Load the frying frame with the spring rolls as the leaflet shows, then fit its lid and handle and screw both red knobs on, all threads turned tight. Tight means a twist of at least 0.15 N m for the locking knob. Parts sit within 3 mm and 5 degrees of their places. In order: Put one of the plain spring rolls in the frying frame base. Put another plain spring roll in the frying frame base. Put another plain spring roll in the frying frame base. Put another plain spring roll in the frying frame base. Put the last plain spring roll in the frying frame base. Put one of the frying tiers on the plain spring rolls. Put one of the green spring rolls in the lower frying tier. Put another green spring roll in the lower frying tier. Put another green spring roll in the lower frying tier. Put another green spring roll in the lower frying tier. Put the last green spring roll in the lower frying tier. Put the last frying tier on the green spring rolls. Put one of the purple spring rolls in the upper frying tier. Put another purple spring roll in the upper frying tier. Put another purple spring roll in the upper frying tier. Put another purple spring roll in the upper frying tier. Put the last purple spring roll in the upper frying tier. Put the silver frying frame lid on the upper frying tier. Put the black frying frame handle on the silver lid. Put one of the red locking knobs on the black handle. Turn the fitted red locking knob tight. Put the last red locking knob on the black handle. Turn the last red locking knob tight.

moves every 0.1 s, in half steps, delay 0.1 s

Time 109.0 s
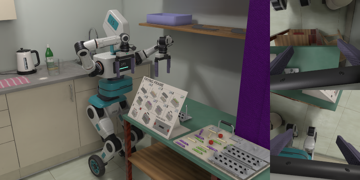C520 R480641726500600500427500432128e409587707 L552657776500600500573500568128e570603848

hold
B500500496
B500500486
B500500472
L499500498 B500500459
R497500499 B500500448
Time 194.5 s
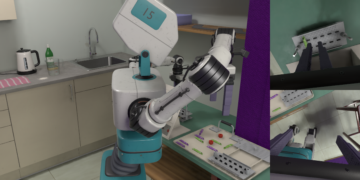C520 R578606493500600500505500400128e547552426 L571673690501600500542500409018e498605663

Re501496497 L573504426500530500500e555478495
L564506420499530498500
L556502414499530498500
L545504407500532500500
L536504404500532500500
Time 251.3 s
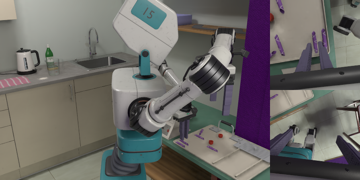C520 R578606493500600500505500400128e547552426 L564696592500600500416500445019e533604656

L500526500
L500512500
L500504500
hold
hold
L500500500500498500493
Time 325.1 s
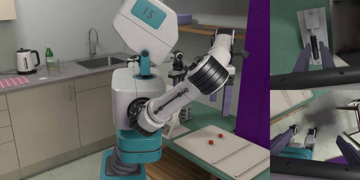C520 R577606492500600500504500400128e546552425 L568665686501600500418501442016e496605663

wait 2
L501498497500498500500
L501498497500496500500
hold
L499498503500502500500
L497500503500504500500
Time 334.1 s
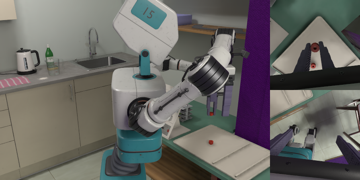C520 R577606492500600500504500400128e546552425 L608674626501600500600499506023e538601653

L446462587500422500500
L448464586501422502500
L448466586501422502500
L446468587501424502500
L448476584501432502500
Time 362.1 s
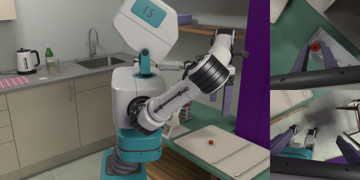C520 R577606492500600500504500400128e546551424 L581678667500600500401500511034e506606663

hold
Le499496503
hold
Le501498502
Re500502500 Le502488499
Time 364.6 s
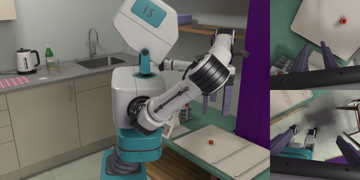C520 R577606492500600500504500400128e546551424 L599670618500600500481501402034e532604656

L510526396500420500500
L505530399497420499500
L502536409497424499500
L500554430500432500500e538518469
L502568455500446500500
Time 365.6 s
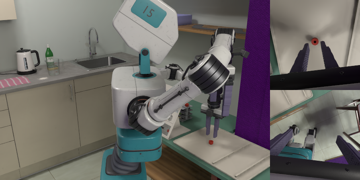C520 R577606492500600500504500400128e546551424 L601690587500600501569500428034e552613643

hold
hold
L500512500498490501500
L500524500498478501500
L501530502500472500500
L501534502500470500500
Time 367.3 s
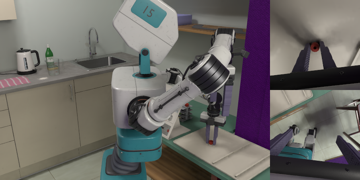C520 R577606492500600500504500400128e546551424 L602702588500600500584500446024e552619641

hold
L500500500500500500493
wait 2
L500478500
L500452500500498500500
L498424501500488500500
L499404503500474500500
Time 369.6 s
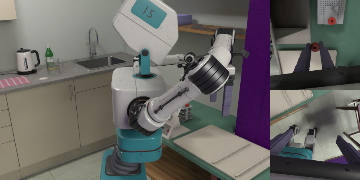C520 R577606492500600500504500400128e546552424 L578660648500600500569500572023e507603663

L464490596502450499500
L464490596503452501500
L464488596501452502500
L464488596500452500500
L463490598502452499500
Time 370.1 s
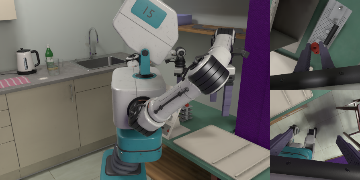C520 R577606492500600500504500400128e546552424 L568657675500600499528501596023e495602663

L463494598503450501500
L464500596503452501500
L467512586502458499500
L472522574502466499500
L482528548503480501500
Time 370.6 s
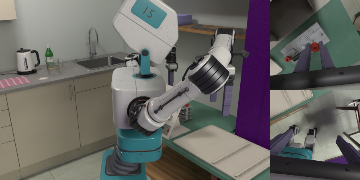C520 R577606492500600500504500400128e546552424 L557657700501600499485501599023e493602663

L494526521
L500516506
hold
hold
hold
hold
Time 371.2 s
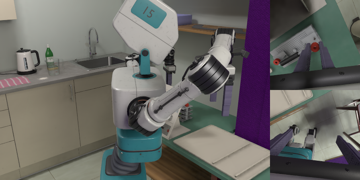C520 R577606492500600500504500400128e546552424 L556662705500600500479500598023e494602663

L497518499
L493538498
L493552498
L497556499
L500544500
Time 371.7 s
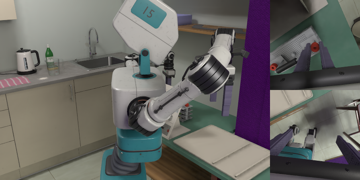C520 R577606492500600500504500400128e546552424 L555671705500600500479500598023e492602663

L500530500
L498522501
L500518500500506500500
L502510499500544500500
L500504500500586500500
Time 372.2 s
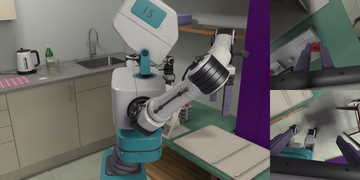C520 R577606492500600500504500400128e546552424 L555677705500600500481500598023e493602663

L500504500500604500500
Re500498500 L500504500500608500500e498506501
L500504500500608500500
L502504499500608500500
L500504500500608500500
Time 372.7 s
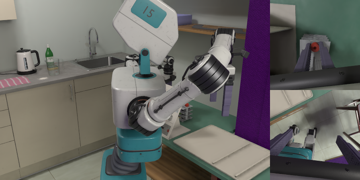C520 R577606492500600500504500400128e546552424 L555678705500600500574500567023e493603663

L500504500500608500500
L500504500500608500500
L500504500500608500500
L500504500500608500500
L500504500500608500500
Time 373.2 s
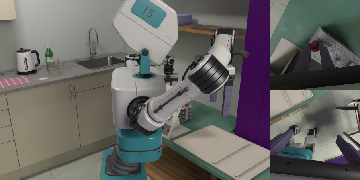C520 R577606492500600500504500400128e546552424 L555678705500600500596500471023e493602663

Re502500499 L500504500500608500500e497506499
L500504500500606500500
L500504500500606500500
L500504500500608500500
L500504500500608500500
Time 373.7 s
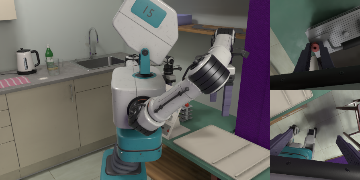C520 R577606492500600500504500400128e547552424 L555678705500600500526500403023e493603663

L500504500500608500500
L500504500500608500500
L500504500500608500500
L500504500500608500500
L500504500500608500500
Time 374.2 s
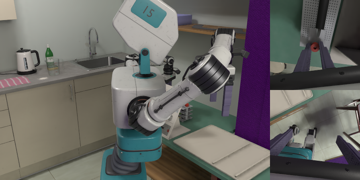C520 R577606492500600500504500400128e547552424 L555678705500600500431500428023e493602663

L500502500500606500500e501504502
L500502500500606500500
L500502500500608500500
L500502500500608500500
L500502500502606499500
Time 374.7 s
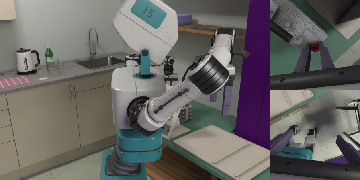C520 R577606492500600500504500400128e546552424 L555678705500600500402500521023e493602663

L500502500502600499500
L500502500500562500500
hold
hold
L500502500500500500504
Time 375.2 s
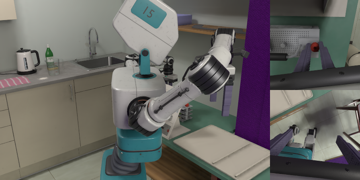C520 R577606492500600500504500400128e547552424 L555678705501600500430500571023e492602663

L500502500501500502510
L500502500501500502508
L500502500500500500500
hold
L500500500500492500500
L500500500500454500500
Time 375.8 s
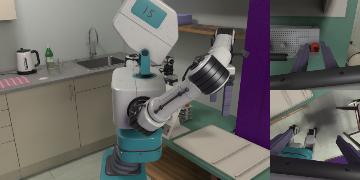C520 R577606492500600500504500400128e547552424 L555678705500600500430500571033e493602663

L501500502500414500500
L501500502500396500500
L500500500500394500500
L499500498499394498500
L500500500499392498500
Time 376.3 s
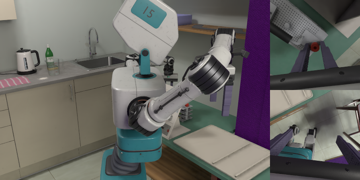C520 R577606492500600500504500400128e547552424 L555678705500600500400500504031e493602663

L500500500500392500500
L500500500500392500500
L500500500500394500500
L500500500500394500500
L500500500499392498500e501504502
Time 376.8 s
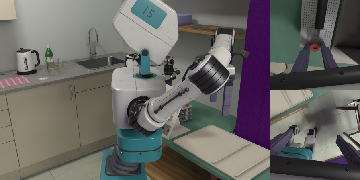C520 R577606492500600500504500400128e547552424 L555678705500600500445500417031e493601663

L500500500499392498500
L500500500500394500500
L502500499500394500500
L500500500500392500500
L500500500500392500500
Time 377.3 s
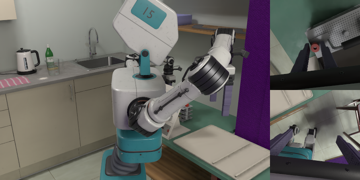C520 R577606492500600500504500400128e546552425 L555678705500600500543500410031e493601663

L500500500500394500500
L500500500500394500500
Re500498500 L500500500500392500500e498506501
L500500500500392500500
L502500499500394500500
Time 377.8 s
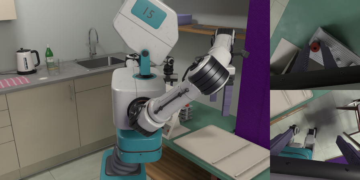C520 R577606492500600500504500400128e546552425 L555678705500600500598500480031e493602663

L498500501500394500500
L500500500500392500500
L500500500500392500500
L500500500500394500500
L500500500500394500500
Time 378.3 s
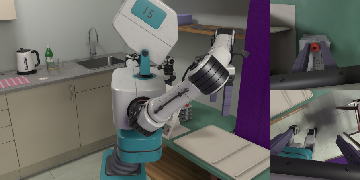C520 R577606492500600500504500400128e546552425 L555678705500600500559500580031e493601663

L500500500500392500500
L500500500500400500487
L500500500500438500500
hold
hold
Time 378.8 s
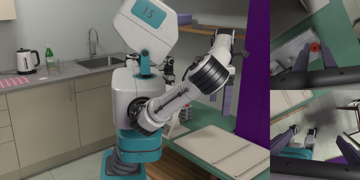C520 R577606492500600500504500400128e546552425 L555678705500600501478499598031e493601663

L500500500
hold
L500500500499500498492
hold
hold
L500500500498546501500
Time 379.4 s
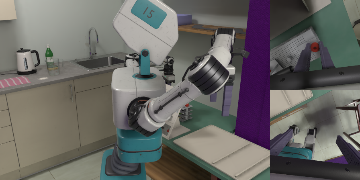C520 R577606492500600500504500400128e546552425 L555678705500600501475500597023e493601663

L500500500500592500500
L500500500500606500500
L500500500500606500500
L500500500500606500500
L500500500502608499500
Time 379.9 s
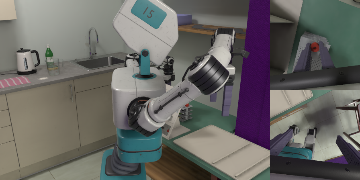C520 R577606492500600500504500400128e546552425 L555678705500600500556500583023e493601663

L500500500502608499500
L500500500500606500500
L500500500500606500500
L500500500500608500504
L500500500500608500500
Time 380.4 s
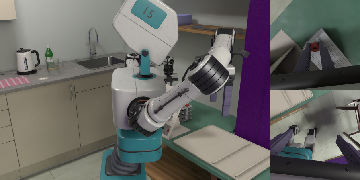C520 R577606492500600500504500400128e546552425 L555678705500600500600500505023e493600663

L500500500500608500500e499506503
L500500500500608500500
L500500500500606500500
L500500500502606499500
L500498500500608500500
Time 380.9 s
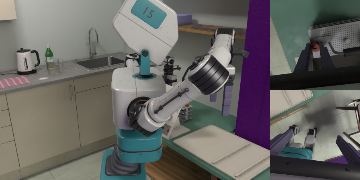C520 R577606492500600500504500400128e546552425 L555678705500600500547500412023e493601663

L500498500500608500500
L500498500500606500500
L500500500500606500500
L500498500500608500500
L500498500500608500500
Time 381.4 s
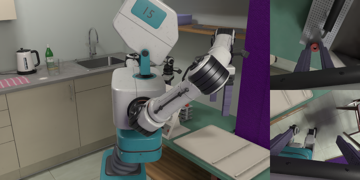C520 R577606492500600500504500400128e546552425 L555678705500600500448500414023e493601663

L500498500500608500500
L500498500500606500500e497508503
L500498500500606500500
L500498500500608500500
L500498500500608500500
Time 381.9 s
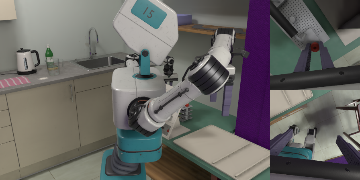C520 R577606492500600500504500400128e546552425 L555678705500600500401500490023e493601663

L500498500500606500500
L500498500500600500510
L500498500500562500508
L500498500500520500500
hold
